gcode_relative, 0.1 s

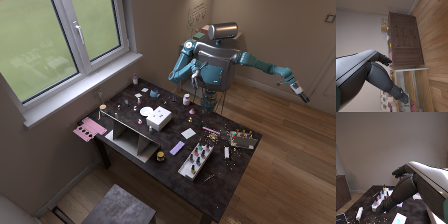R 487 17 1126, 45 71 -55, 89 -30 34, 96, tips 15 -12 123, 21 106 124, 4 106 125. L 173 722 1048, -28 62 -73, -84 -53 -13, 96, tips 15 12 123, 21 -106 124, 4 -106 125. Base. Camera 1677 317 2058, -64 -31 -71, -44 90 0

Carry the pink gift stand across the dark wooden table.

T2 G91 G1 X0.0 Y0.0 Z0.0 A-0.1 B0.2 C0.0 S96.0
M100 (base) 1.0 -1.2 -1.9
